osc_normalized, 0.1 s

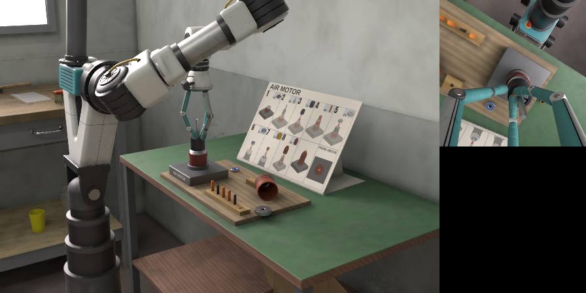R 368 -23 975, 0 0 -100, 0 100 0, 8, tips 0 -17 199, 6 4 200, -6 4 200. Camera -433 -1378 1424, 52 80 -30, 84 -54 0

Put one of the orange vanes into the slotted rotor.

[0.005, 0.002, -0.002, 0.003, 0.001, 0.014, 0.90, 0.000, 0.000, 0.000, 0.018, 0.000, 0.000, -0.002, 0.012, 0.000]
